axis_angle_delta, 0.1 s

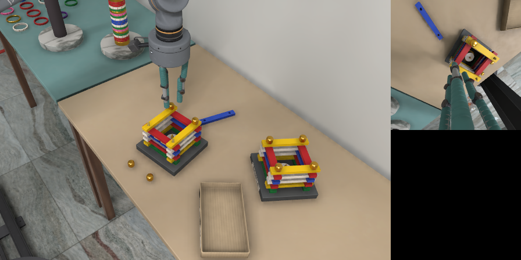R 663 -18 140, 0 0 -100, -8 -100 0, 33. Camera 256 -592 760, 45 51 -73, 78 -63 4

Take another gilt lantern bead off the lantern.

position: 0.1 0.1 -1.2
